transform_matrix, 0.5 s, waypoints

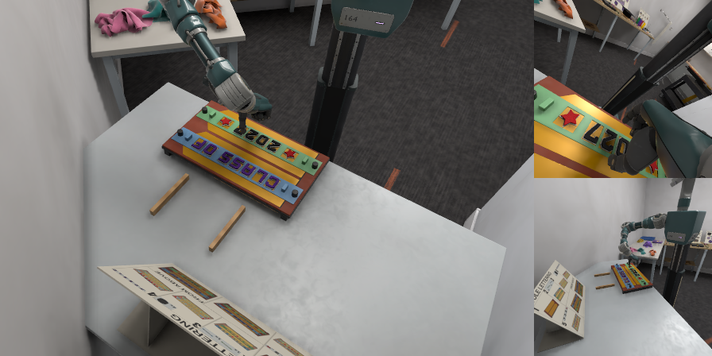R 264 -248 63, 0 0 -100, -92 40 0, 40, tips 15 9 124, 15 85 125, 6 44 74, -10 40 66, -21 40 59. Base. Camera 1084 -85 886, -60 -7 -79, -20 98 6
matrix: -0.399 -0.917 0.002 0.264 -0.917 0.399 -0.005 -0.248 0.003 -0.004 -1.000 0.063; gripper: 0.040; thumb: 0.015 0.009 0.124; index: 0.015 0.085 0.125; middle: 0.006 0.044 0.074; ring: -0.010 0.040 0.066; little: -0.021 0.040 0.059
base: 0.000 0.000 0.000

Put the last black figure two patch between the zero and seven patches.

matrix: -0.782 -0.623 -0.001 0.314 -0.623 0.782 -0.002 -0.294 0.002 -0.001 -1.000 0.128; gripper: 0.047; thumb: 0.015 0.004 0.124; index: 0.015 0.089 0.125; middle: 0.006 0.044 0.073; ring: -0.010 0.041 0.065; little: -0.022 0.040 0.058
base: 0.000 0.000 -0.001
